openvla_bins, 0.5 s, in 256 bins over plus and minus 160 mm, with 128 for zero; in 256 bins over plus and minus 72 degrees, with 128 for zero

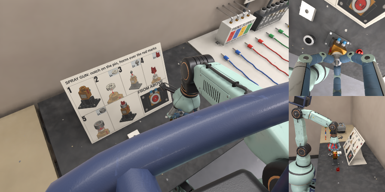R 140 71 715, -2 58 82, 86 -40 31, 17, tips 0 -17 132, 15 7 132, -14 9 132. Camera 772, 2 -57 -82

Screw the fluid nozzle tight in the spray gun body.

128 128 128 126 189 215 4 128 128 128 127 128 128 128 128 128
